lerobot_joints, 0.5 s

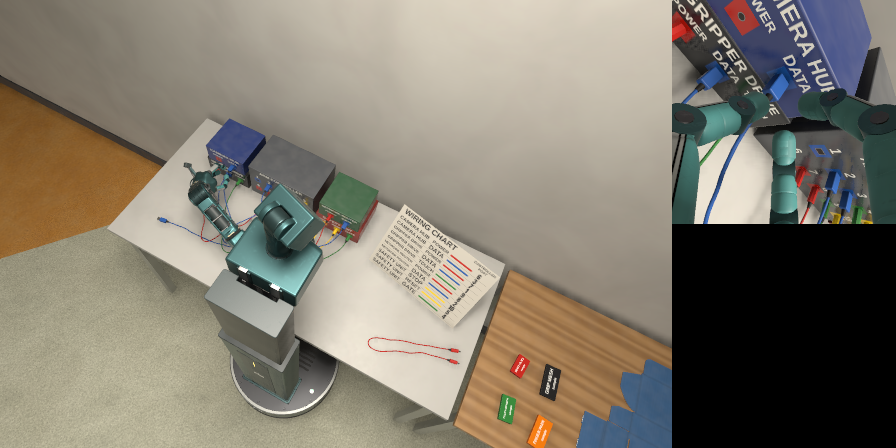R joints -76 31 88 -22 -74 113, 379 500 960, 88 1 -47, 24 -87 43, 25, tips 0 -21 153, 18 10 152, -18 11 153. Torso joints 643. Base. Camera -345 -269 2449, 44 16 -88, 47 -88 8
{"j1.pos": -75.6, "j2.pos": 31.0, "j3.pos": 88.3, "j4.pos": -22.2, "j5.pos": -73.9, "j6.pos": 113.3, "grip.pos": 17, "thumb_x.pos": 0.0, "thumb_y.pos": -20.9, "thumb_z.pos": 152.6, "index_x.pos": 17.8, "index_y.pos": 10.3, "index_z.pos": 152.2, "middle_x.pos": -18.4, "middle_y.pos": 10.6, "middle_z.pos": 152.5, "t1.pos": 642.7, "forward.pos": 0.0, "left.pos": 0.0, "turn_left.pos": 0.0}

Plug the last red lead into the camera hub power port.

{"j1.pos": -75.8, "j2.pos": 32.1, "j3.pos": 88.9, "j4.pos": -21.3, "j5.pos": -76.6, "j6.pos": 113.7, "grip.pos": 17, "thumb_x.pos": 0.0, "thumb_y.pos": -21.0, "thumb_z.pos": 152.6, "index_x.pos": 18.0, "index_y.pos": 10.1, "index_z.pos": 152.2, "middle_x.pos": -18.7, "middle_y.pos": 10.5, "middle_z.pos": 152.5, "t1.pos": 642.7, "forward.pos": 0.1, "left.pos": 0.0, "turn_left.pos": 0.0}
